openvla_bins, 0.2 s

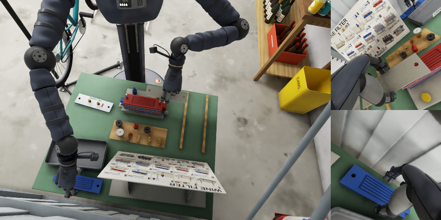R -371 305 849, -8 43 90, -17 88 -44, 63, tips 15 8 125, 24 85 125, 7 86 125, -10 40 66, -21 39 59. L 7 -76 916, -8 44 90, 18 -88 44, 50, tips 15 -14 124, 24 -79 125, 7 -79 125, -10 -42 57, -22 -41 52. Camera 1751, 8 -43 -90

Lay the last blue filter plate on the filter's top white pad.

128 128 128 128 128 128 168 128 128 128 128 128 128 128 128 128 128 128 128 128 128 128 91 127 123 128 127 126 93 128 128 128 128 128 128 128 128 128 128 127 127 128 128 128
